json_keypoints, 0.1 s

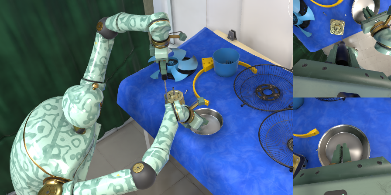R 687 213 45, 50 45 -74, 67 -74 0, 6. L 528 292 266, 0 0 -100, 12 -99 0, 29. Camera 741 -851 1253, -18 69 -70, 98 14 -12
{"right": {"points": [627.1, 158.7, 133.8, 678.1, 222.9, 45.1, 695.7, 203.6, 45.1]}, "left": {"points": [528.6, 291.8, 385.7, 531.1, 267.4, 265.7, 525.3, 316.0, 265.7]}}

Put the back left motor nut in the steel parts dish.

{"right": {"points": [626.8, 158.1, 130.4, 679.7, 220.0, 41.7, 693.2, 205.2, 41.7]}, "left": {"points": [528.8, 291.7, 385.8, 529.5, 281.6, 265.8, 527.1, 301.4, 265.8]}}
